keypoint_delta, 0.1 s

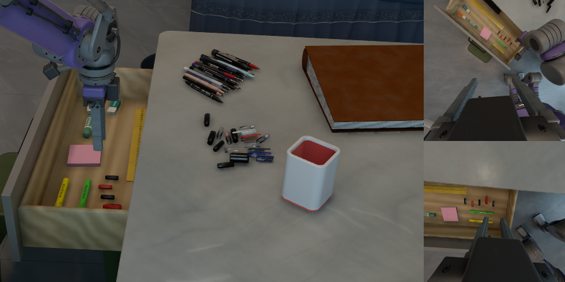R -181 767 1095, 0 100 0, -2 0 -100, 25. L -350 446 1149, 0 100 0, 70 0 -72, 80. Camera 979, 3 57 82, 100 -5 0

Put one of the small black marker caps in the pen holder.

R499555502499500495499500504 L500500500
